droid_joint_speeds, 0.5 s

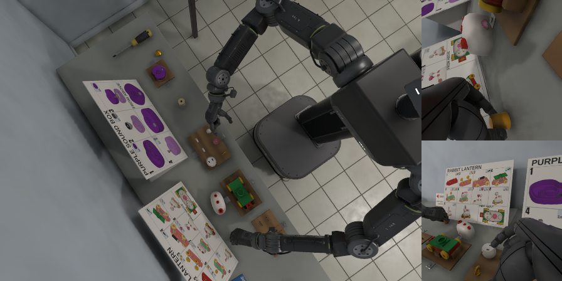R joints -9 64 -11 107 108 -37 1, 431 -258 925, -10 74 -67, 99 13 0, 41, tips 13 2 105, 13 75 105, 5 36 62, -8 33 56, -18 33 50. L joints 44 27 -68 60 49 -17 -47, 649 152 781, 61 22 -76, -34 94 1, 8, tips 13 -24 104, 13 -53 105, 5 -37 55, -9 -34 49, -18 -34 45. Torso joints 782. Base. Camera 559 -168 2058, -5 -7 -100, -82 57 1

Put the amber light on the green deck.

[0.00, 0.00, 0.00, 0.00, 0.00, 0.00, 0.00, 0.82, 0.000, 0.028, 0.000, 0.000, -0.031, 0.000, 0.000, 0.000, 0.000, 0.000, 0.000, 0.000, 0.000, 0.000, 0.000, -0.08, 0.17, 0.11, 0.61, -0.24, -0.33, 0.21, 1.00, 0.000, 0.000, 0.000, 0.000, 0.000, 0.000, 0.000, -0.002, -0.002, 0.001, -0.002, -0.002, -0.001, -0.002, -0.002, 0.000, 0.000, 0.000, 0.000]
